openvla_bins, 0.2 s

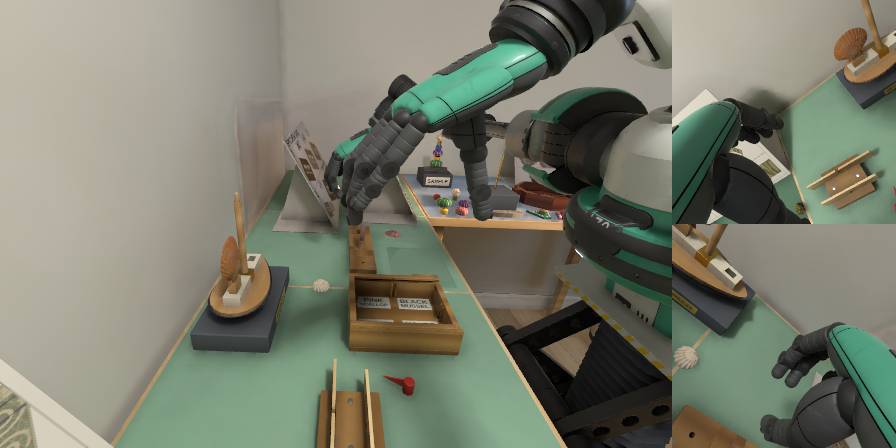R 30 -71 687, -3 88 47, -100 -2 -3, 34, tips 15 22 125, 24 71 125, 6 71 125, -10 40 66, -22 39 59. L 77 -17 294, -3 91 41, 100 4 -2, 96, tips 15 12 123, 21 -106 124, 4 -106 125, -13 -107 122, -28 -104 102. Camera 406, 3 -91 -41

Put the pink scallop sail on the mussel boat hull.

146 132 158 120 128 128 90 128 128 128 128 128 128 128 128 128 128 128 128 128 128 128 128 128 128 128 128 128 255 128 128 128 128 128 128 128 128 128 128 128 128 128 128 128
